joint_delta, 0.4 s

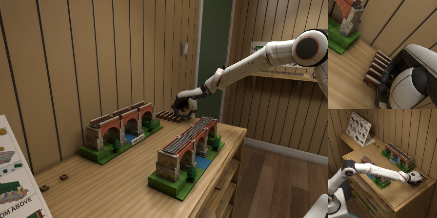R joints 13 33 84 45 35 -81, 820 -52 25, 19 7 -98, 92 33 20, 0, tips 24 55 155, 26 78 157, 9 62 105, -14 57 93, -30 56 84. Torso joints 423. Base. Camera 72 667 417, 74 -59 -32, -62 -79 2

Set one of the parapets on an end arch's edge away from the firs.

R500498498494503505501t501502498i501496497m500500495r500500496l501500497 B500500500
